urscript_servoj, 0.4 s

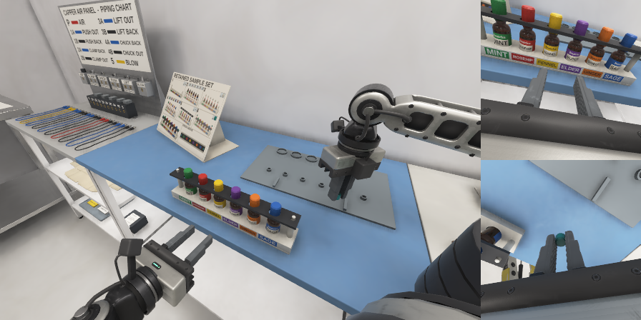R joints 90 106 -82 128 -85 96 42, 261 -426 110, 0 0 -100, -34 -94 0, 14. L joints 50 29 -88 113 -18 -21 -109, 385 -124 46, 42 -89 -17, -91 -42 0, 41. Torso joints 389. Base. Camera 113 -50 422, 69 -47 -55, -57 -82 0
servoj([1.5786, 1.8474, -1.4366, 2.2274, -1.4886, 1.6834, 0.7323]) # right
rq_move(221) # right
servoj([0.8659, 0.4978, -1.5437, 1.9707, -0.3200, -0.3663, -1.9057]) # left
rq_move(160) # left
set_torso([0.389])
set_base([0.000, 0.000, 0.0000])

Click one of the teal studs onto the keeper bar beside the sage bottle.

servoj([1.5684, 1.5767, -1.3252, 2.3785, -1.3926, 1.7363, 1.8004]) # right
rq_move(255) # right
set_base([0.000, 0.000, 0.0001])
